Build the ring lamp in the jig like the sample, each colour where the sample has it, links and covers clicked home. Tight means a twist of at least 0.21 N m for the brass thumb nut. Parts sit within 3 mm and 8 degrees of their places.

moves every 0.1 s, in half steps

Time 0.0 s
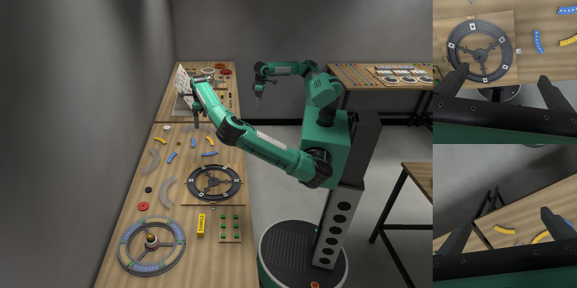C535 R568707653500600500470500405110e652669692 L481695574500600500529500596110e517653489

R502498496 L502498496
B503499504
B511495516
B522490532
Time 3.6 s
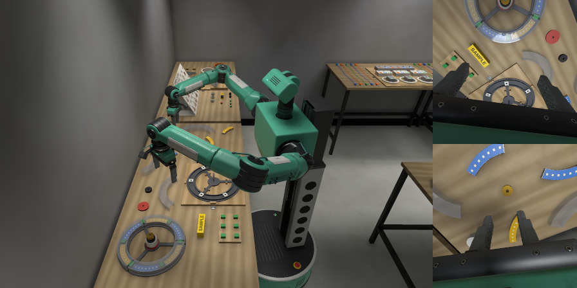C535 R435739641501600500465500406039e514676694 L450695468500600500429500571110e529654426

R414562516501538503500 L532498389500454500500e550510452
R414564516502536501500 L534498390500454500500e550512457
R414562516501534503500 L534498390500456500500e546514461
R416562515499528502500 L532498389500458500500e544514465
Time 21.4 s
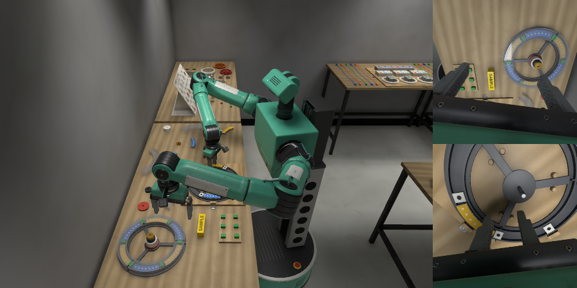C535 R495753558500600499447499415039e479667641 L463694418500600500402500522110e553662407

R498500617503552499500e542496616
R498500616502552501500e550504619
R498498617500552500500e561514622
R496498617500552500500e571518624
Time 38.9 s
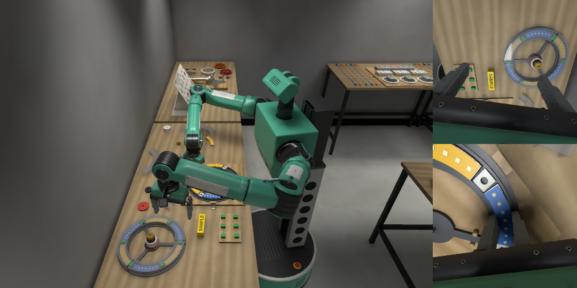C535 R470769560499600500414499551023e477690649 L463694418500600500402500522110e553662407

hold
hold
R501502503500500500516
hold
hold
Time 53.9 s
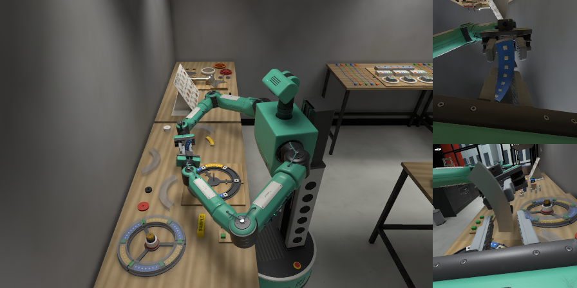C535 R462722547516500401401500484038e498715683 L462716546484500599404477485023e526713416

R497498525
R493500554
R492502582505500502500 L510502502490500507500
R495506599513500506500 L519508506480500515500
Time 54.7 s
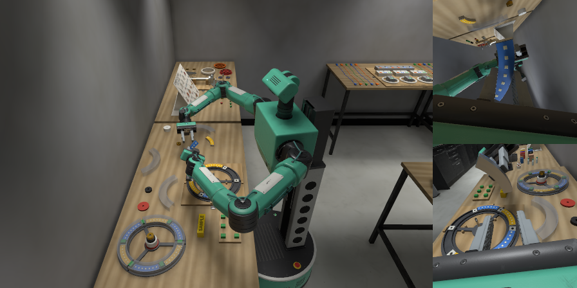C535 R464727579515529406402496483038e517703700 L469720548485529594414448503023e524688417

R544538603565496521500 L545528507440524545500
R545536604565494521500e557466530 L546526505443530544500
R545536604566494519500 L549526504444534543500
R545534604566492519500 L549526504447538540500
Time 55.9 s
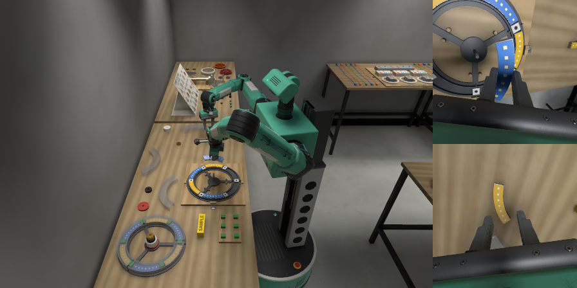C535 R490747642499600498407499463038e551699714 L499736552495594532516469594023e525630462

R515506524 L552518506467558509500e482494560
L550518507471560507500e481500557
L550518507474560504500
L551518508477560503500
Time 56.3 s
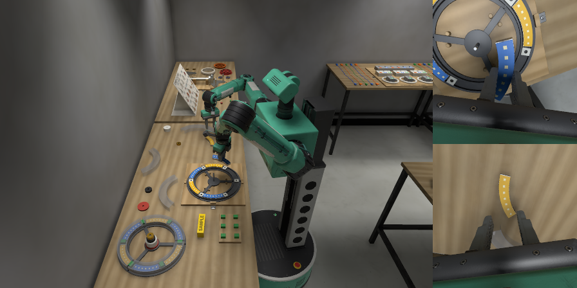C535 R492748646500600500407500463038e555700714 L509740554499599512556490582023e522629474

L551520508481560503500e476512548
L549522509485558500500e477514547
L548530511489546500500
L545542512494532499500
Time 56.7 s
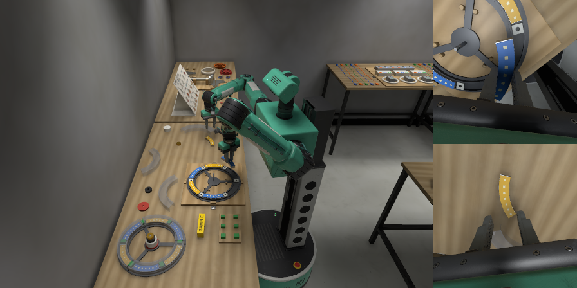C535 R492748646500600500407500463038e555700714 L519745556500600501584500554023e517631484

L538562508498518499500
L530578507e477526566
L518572504e481522562
L508552501
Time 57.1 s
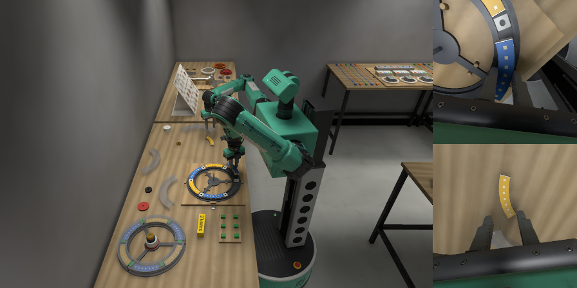C535 R492748646500600500407500463038e555700714 L525760558501600500588500547023e513636497

L503526497
L502508496
hold
hold
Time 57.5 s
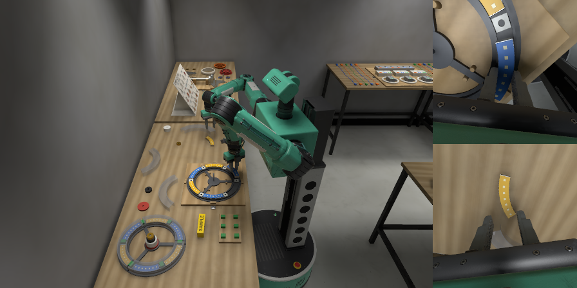C535 R492748646500600500407500463038e555700714 L525763558501600500588500548023e512637500

hold
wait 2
R502496496
hold
hold
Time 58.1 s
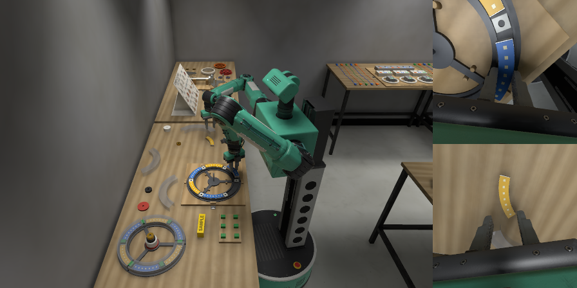C535 R492748645500600500407500463038e554700714 L525763558501600500588500548023e512637500

R503498499
hold
L500504500
L498516505501498503500
L497522507
L499520506e488518512
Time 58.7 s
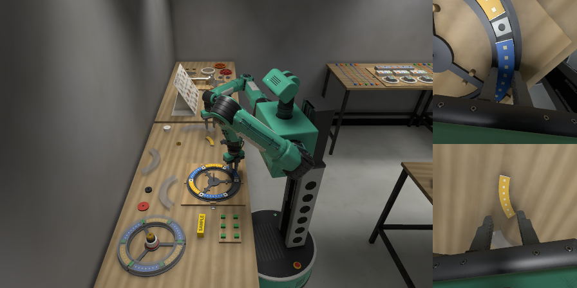C535 R492748645500600500407500463038e555700714 L524766559500600500587500548023e512639503

L501516503502500501500e483524499
L501514498e481526494
L502510496e485520493
Le490512498
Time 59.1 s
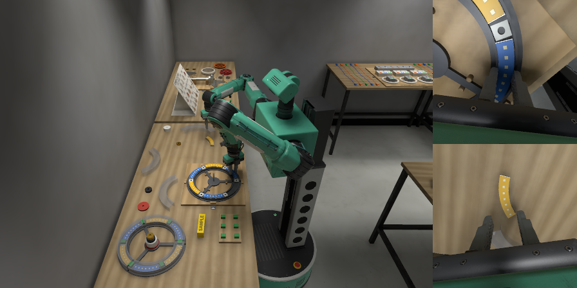C535 R492748645500600500407500463038e554700714 L524769559499600501587500548023e508643502

hold
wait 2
L503498499
hold
hold
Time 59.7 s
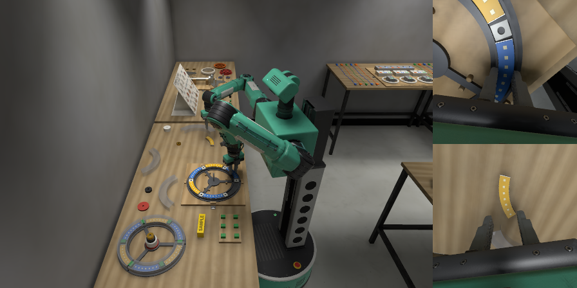C535 R492748645500600500407500463038e555700714 L524769559499600501587500548023e508643502

hold
L501498498500500500516
hold
hold
L503500499
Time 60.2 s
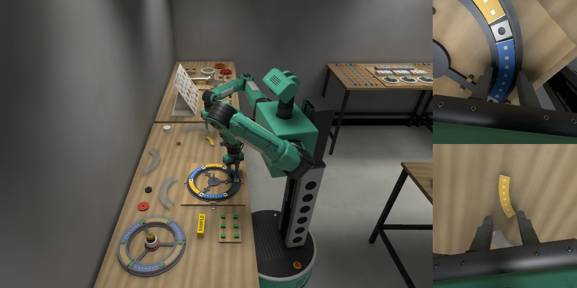C535 R492748645500600500407500463038e555700714 L524769559499600501587500548039e508643501

R503506499 L503490497
R503522499 L503466493
R503540499 L499448473499498502500
R503554497502500501500 L494450440499494502500e523466420
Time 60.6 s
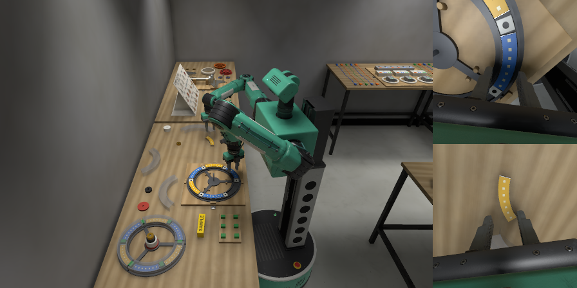C535 R492754646500600500407500463038e555700714 L523762556499600500587501549039e510640496

R503556497 L490464410500488500500e527470400
R503544497 L487478393501480498500e531476393
R503528499 L486486390500472500500
R503514499 L486488390500464500500
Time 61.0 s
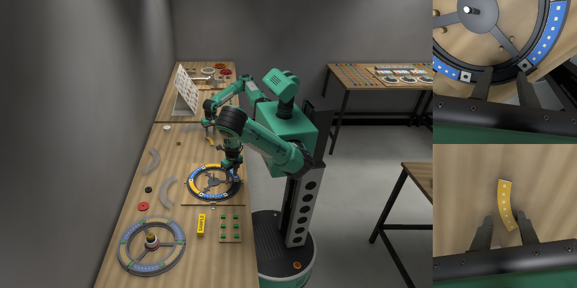C535 R492763645500600500407500463038e554700714 L520758534499600501578500563039e516634475

L488490391500460500500
L488490391500458500500e547512376
L488488391498458499500e549542351
L488490389498456499500e558572333
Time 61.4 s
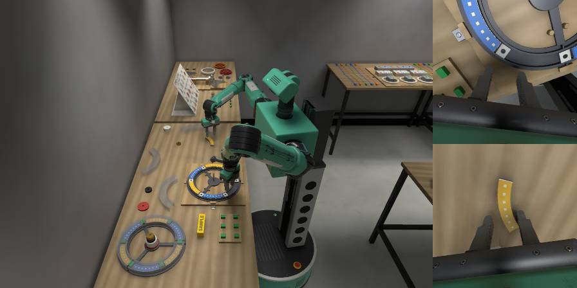C535 R492763645500600500407500463038e555700714 L516756512500600501556499583039e526637447

L488490389500456500500e573590333
L493490389499456502500e589598345
L496488391497456501500e602606362
L499490390497456501500e614614378
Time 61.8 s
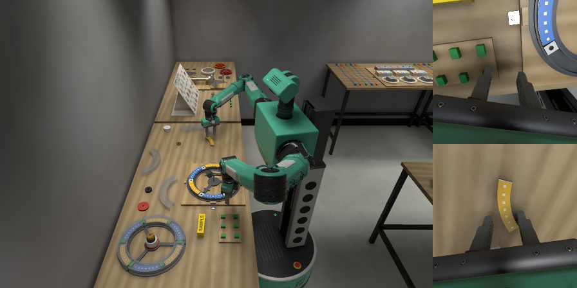C535 R492763645500600500407500463038e555700714 L514754489499600501527499596039e544657414

L500490388498456499500e623616397
L503490387498456499500e624614420
L503488387498456499500e624604439
L504488388497456501500e617586460
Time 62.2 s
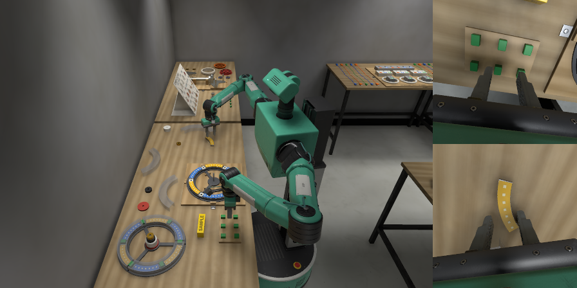C535 R492763645500600500407500463038e555700714 L515752466500600501496499600039e569680396

L504488390497456501500
L502488389497456501500
L502488389498456499500
L503490387498456499500
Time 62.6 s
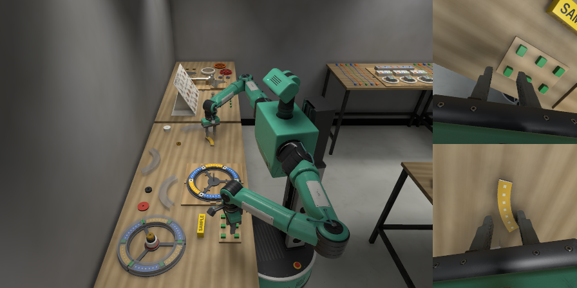C535 R492763645500600500407500463038e555700714 L515750443500600501465499594039e591692392

L503488387497460501500
R502498501 L502488389497464501500
L504488390497470501500
L503488392498478499500
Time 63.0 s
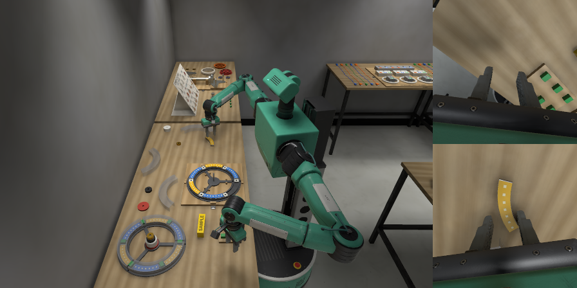C535 R492763645500600500407500463038e555700714 L516748421500600500444500583039e603700393

L502488402500484500500
L501490424
L502492451
L502494477497500501500
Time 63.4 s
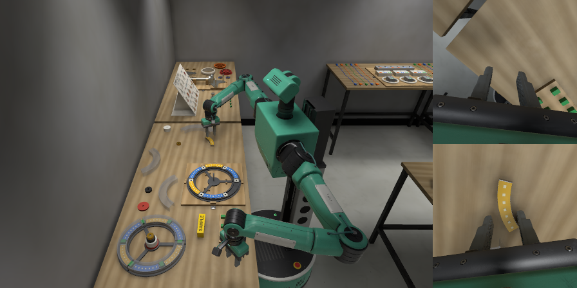C535 R492763645500600500407500463038e555700714 L516747407500600501440499580039e607702393

L501498494
hold
hold
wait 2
R501500503
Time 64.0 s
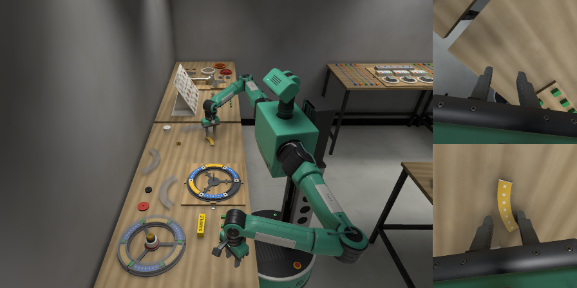C535 R492763645500600500407500463038e554700714 L516747406499600500440500580039e607702393

L499498502
hold
L502498501
hold
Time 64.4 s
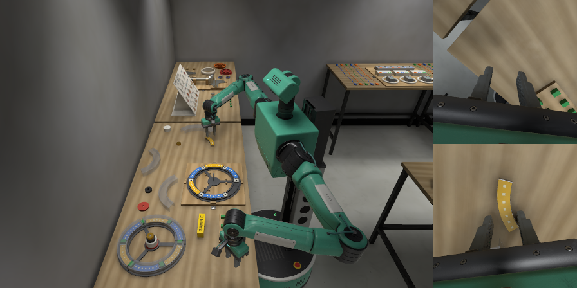C535 R492763645500600500407500463038e555700714 L516747406499600500440500580039e607702393

hold
R502514501
R502532501
R502540501
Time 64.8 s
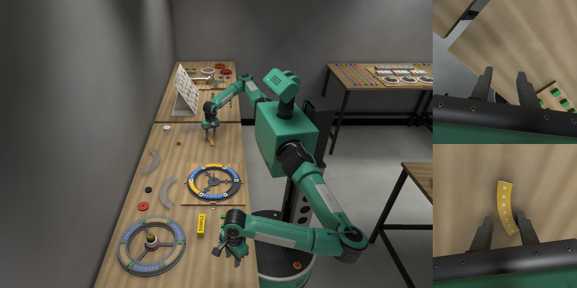C535 R492767645500600500407500463038e554700714 L516747406499600500440500580039e607702393

R502536501
R502528501
R502522501
R502512501 L502498501
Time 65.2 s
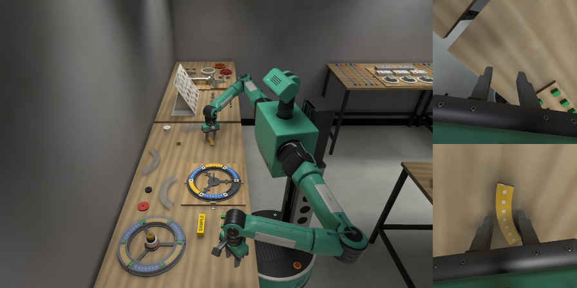C535 R492773645500600500407500463038e553700714 L516747406499600500440500580039e607702393

R502504501
hold
hold
R502498501498500499462
hold
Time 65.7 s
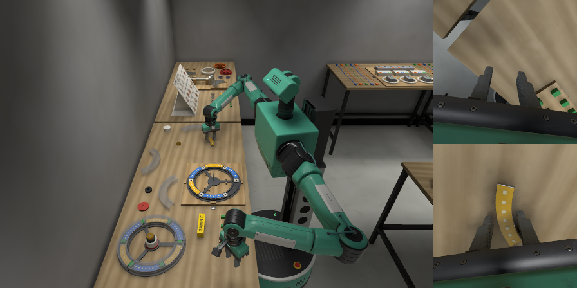C535 R492773645500600500407500463038e553700714 L516747406499600500440500580039e607702393

hold
hold
hold
hold
R502488501
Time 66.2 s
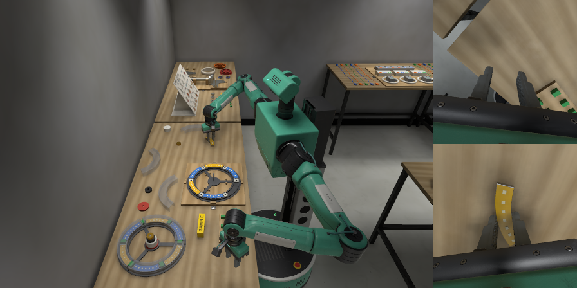C535 R492773645500600500407500463023e553700714 L516747406499600500440500580039e607702393

R503462499
R503438488
R504426462502504501500
R505436434502510501500
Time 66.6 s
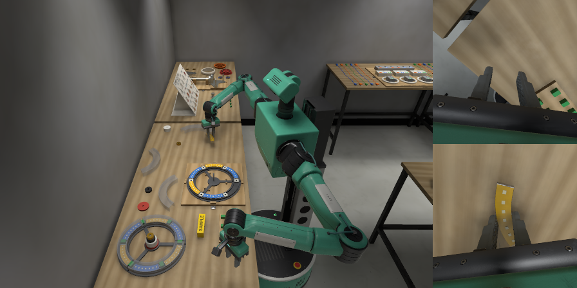C535 R492763642500600500407500464023e552700714 L516747406499600500440500580039e607702393

R506462408500516500500
R507486396498522499500
R510496390498526499500e379486452 Le498502499
R511498389500528500500
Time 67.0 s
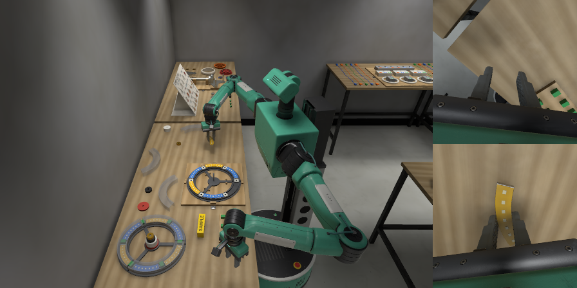C535 R493758622500600500403500478023e530698707 L516747406500600500440500580039e607702393

R512498391500528500500
R516500391498528499500
R522498392497528501500e388492408
R530498395499528502500e394490404
